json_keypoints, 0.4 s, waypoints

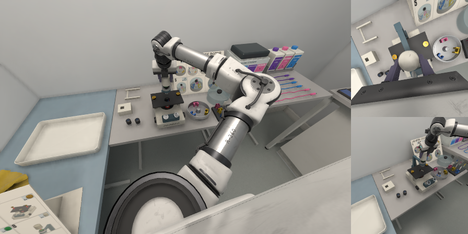R 820 -146 1064, 36 -9 -93, -25 -97 0, 47. Base. Head -17 50. Camera 243 -23 1451, 61 -19 -77, -30 -95 0
{"arm": {"points": [776.6, -135.4, 1175.6, 828.1, -113.6, 1064.3, 811.7, -178.4, 1064.1]}, "base": [0.0, 0.0, 0.000], "head": [-0.302, 0.880]}

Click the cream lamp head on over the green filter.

{"arm": {"points": [776.7, -135.6, 1167.2, 827.1, -118.4, 1056.0, 813.0, -174.0, 1055.8]}, "head": [-0.300, 0.880]}
